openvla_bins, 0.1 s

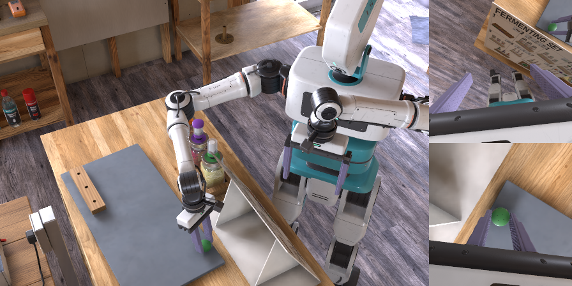R -31 316 1609, 15 78 60, -60 56 -58, 39. L 255 99 1340, 1 72 69, -91 -28 30, 128. Base. Camera 1374, -1 -72 -69

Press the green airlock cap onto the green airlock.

128 125 125 128 128 128 0 128 128 128 128 128 128 255 128 128 128
